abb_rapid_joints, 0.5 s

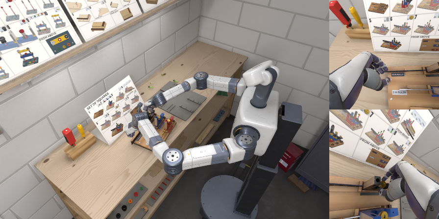R joints 80 12 -88 67 44 -84 88, 698 -61 90, 0 0 -100, 87 -48 0, 11, tips 12 28 124, 16 64 125, 7 44 69, -9 39 61, -21 39 55. L joints 86 36 -87 76 76 -62 67, 690 153 147, -13 -40 -91, -94 -25 24, 18, tips 15 -31 124, 21 -64 125, 4 -63 125, -12 -64 122, -27 -66 110. Torso joints 728. Base. Camera 173 970 1253, 26 -67 -70, -93 -36 -1
T_ROB_R: MoveAbsJ [79.9,11.7,-87.8,66.8,43.9,-83.6,87.6], vmax, fine, tool0;
T_ROB_R: g_MoveTo 10.8;
T_ROB_R: Set_thumb [12.1,28.1,123.7];
T_ROB_R: Set_index [15.5,63.6,124.8];
T_ROB_R: Set_middle [6.6,44.1,68.5];
T_ROB_R: Set_ring [-9.3,39.4,60.6];
T_ROB_R: Set_little [-21.2,39.1,54.8];
T_ROB_L: MoveAbsJ [85.9,36.2,-87.4,76.5,75.7,-62.0,67.2], vmax, fine, tool0;
T_ROB_L: g_MoveTo 17.9;
T_ROB_L: Set_thumb [14.8,-30.6,124.2];
T_ROB_L: Set_index [20.8,-63.6,125.4];
T_ROB_L: Set_middle [3.6,-63.4,125.1];
T_ROB_L: Set_ring [-12.2,-63.6,121.9];
T_ROB_L: Set_little [-27.2,-65.8,109.7];
Set_torso [728.4];
Set_base [0.0,0.0,0.0];

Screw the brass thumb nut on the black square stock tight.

T_ROB_R: MoveAbsJ [80.4,24.2,-88.4,70.9,69.6,-50.0,21.8], vmax, fine, tool0;
T_ROB_R: g_MoveTo 13.9;
T_ROB_R: Set_thumb [14.7,26.5,124.7];
T_ROB_R: Set_index [15.5,66.7,124.8];
T_ROB_R: Set_middle [6.6,44.1,72.1];
T_ROB_R: Set_ring [-10.3,40.4,64.6];
T_ROB_R: Set_little [-21.1,39.1,57.8];
T_ROB_L: g_MoveTo 18.3;
T_ROB_L: Set_index [20.8,-64.4,125.1];
T_ROB_L: Set_little [-27.2,-66.0,109.8];
Set_base [-0.1,-0.2,0.0];
